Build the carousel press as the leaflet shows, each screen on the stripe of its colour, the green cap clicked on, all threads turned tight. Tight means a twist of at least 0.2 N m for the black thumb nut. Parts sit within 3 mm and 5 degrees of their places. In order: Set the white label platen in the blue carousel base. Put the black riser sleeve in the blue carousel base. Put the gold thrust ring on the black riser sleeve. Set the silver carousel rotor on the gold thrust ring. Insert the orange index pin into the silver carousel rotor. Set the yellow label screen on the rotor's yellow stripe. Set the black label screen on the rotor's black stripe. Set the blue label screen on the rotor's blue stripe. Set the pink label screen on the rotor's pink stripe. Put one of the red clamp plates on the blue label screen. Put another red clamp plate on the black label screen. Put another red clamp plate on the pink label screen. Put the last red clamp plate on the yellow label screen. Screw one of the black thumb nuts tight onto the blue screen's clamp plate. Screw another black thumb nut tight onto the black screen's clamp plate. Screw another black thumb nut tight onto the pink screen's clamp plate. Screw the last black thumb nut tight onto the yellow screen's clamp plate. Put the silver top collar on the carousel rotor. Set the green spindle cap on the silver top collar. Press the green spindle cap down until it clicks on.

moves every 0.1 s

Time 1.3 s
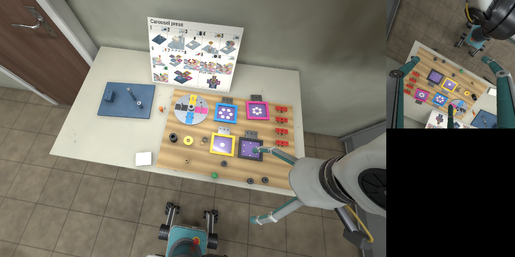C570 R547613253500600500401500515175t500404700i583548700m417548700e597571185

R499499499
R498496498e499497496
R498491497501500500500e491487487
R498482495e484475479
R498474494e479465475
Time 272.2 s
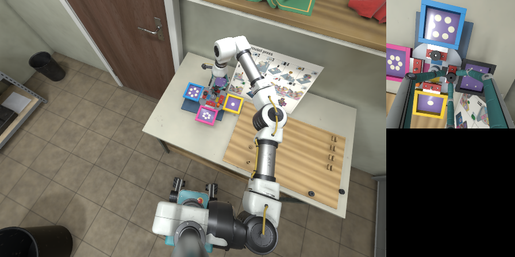C570 R529714394500600500553500585033t500477699i519512700m480512700e568648314

R499500499500426500500
R499501499500430500500
R499501498500450500500
R499500498500472500500
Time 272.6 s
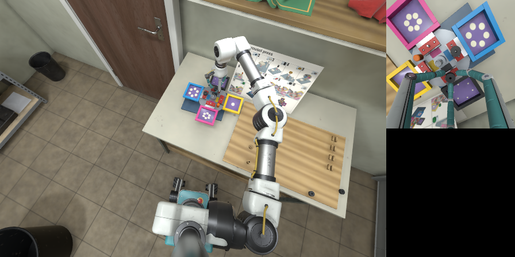C570 R529714394500600500485500599033t500477699i519512700m480512700e568648314

hold
hold
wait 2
R499499499500501500500t500504501i495497500m505497500
R499499499500502500500
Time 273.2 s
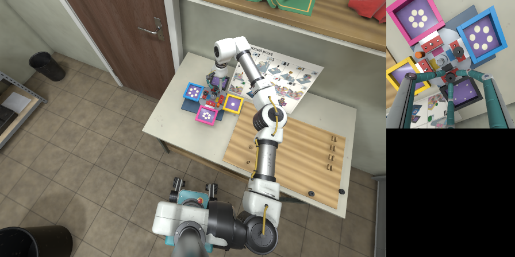C570 R529714394500600500480500598032t500478699i519511700m480512700e568648314

R499499499500504500500t500505500
R499499499500509500500t500503498i496498498m504497498
R499499498500527500500t500502500i499499500m502499500
R499499498500548500500t500501500m502498500
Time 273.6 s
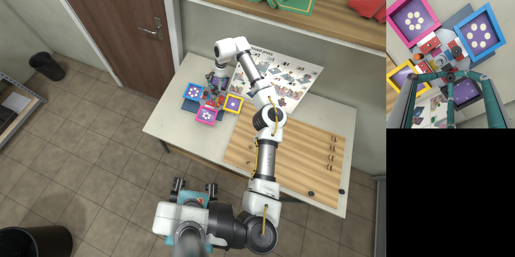C570 R529714394500600500487500599023t500482699i515509699m484510700e568649314

R499498498500564500500t500502500i495498499m504496499
R499499498500571500500t500506497i489495496m509491496
R499499499500574500500t500505498i491497497m507492497
R499499498500574500500m506493497
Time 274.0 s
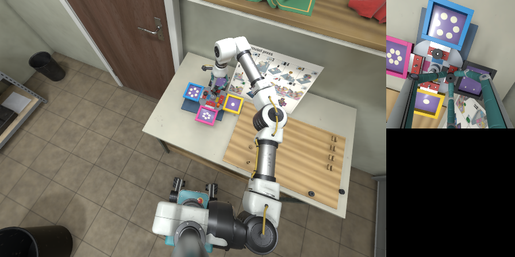C570 R529715394500600500553500585022t500483699i515508699m485510700e568649313

R498498498500574499500t500505499i490496497m508492497
R498498498500574499500t500506498i489495496m509491496
R498498498500574500500
R498498498500574500500i489496496
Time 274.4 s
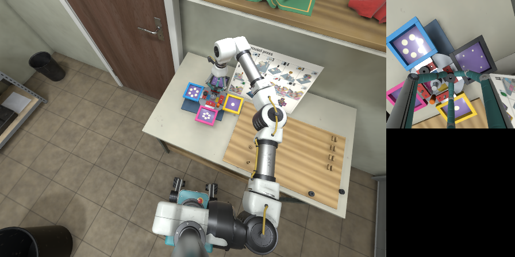C570 R529715394500600500600500506021t500484699i515508699m485510699e568649313

R498498498500574500500t500507498i488496496m509490496
R498498498500574500500t500508498i487495496
R498498498500574500500m510489496
R498498498500574500500
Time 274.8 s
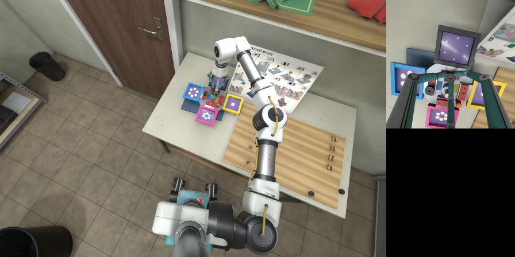C570 R529715394500600500571500430021t500483699i514508699m485510699e568649313

R497498498500575500500
R497498498500575500500i488496496m509490496
R497498498500574500500t500508498m509491496
R497498498500574500500t500507498i489496496m508491496
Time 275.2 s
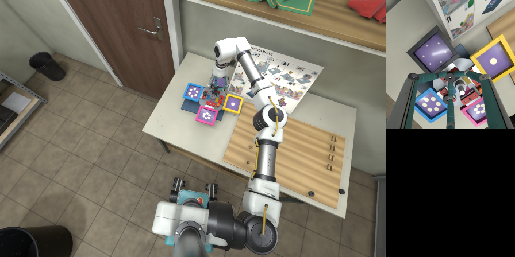C570 R529715394500600500505500400021t500483699i514508699m485509699e568649313

R497498499500574500500i489497497
R498498499500574500500
R498498499500574500500
R498498499500574500500
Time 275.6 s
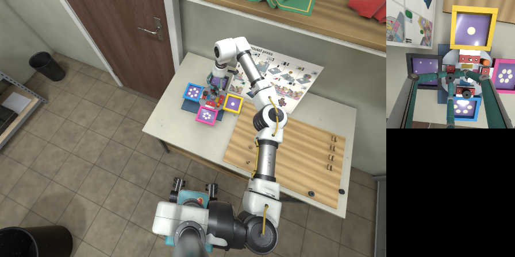C570 R529715394500600500422500437021t500483699i514508699m485509699e568649313

R498498499500574500500
R498498499500574500500i490497497m508492497
R499498499500574500500t500507498
R499498499500575500500i491496497
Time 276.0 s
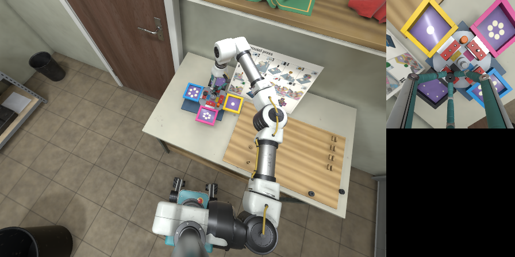C570 R529715394500600500401500516021t500483699i514508699m485509699e568649313

R499498499499575500500
R499498499499571500500
R500498499500551500500
R500498498500528499500
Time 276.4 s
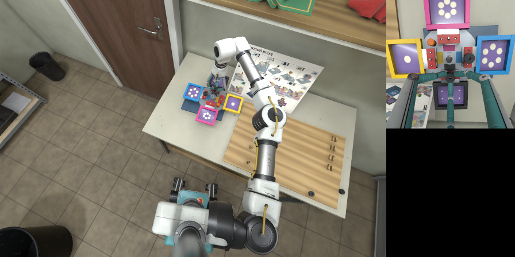C570 R529715394500600500436500577021t500483699i514508699m484509700e568649313

Rt500505499i493497498m506493497
Rt500504499i495498498m504494498
hold
Rm505494498
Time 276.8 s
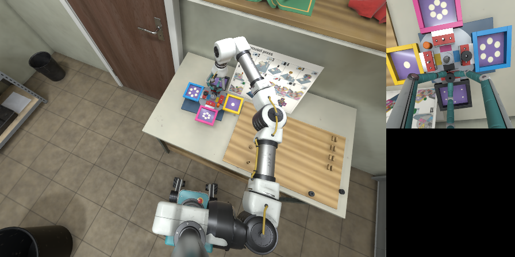C570 R529715394500600500449500586022t500483699i514508699m484509700e568649313

R499497499500498500500t500502499i497499499m503497499
R499496499500494500500t500500501i499500500m501500500
R499496499500481500500t500499500i501500500m499500500
R499496498500460500500t500499500i501501500m498501500
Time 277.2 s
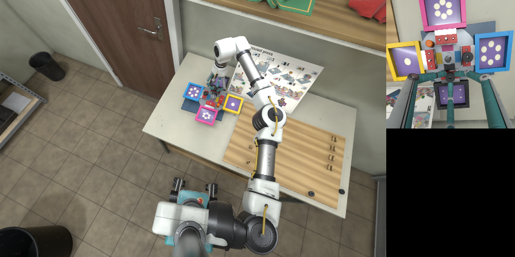C570 R529714394500600500439500580025t500481700i515509699m483509700e568649314

R499498498500442500500t500498500i502501500
R499499499500431500500t500497500i503501500m498502500
R499499499500427500500m498501500
R498499499500426500500i503501500
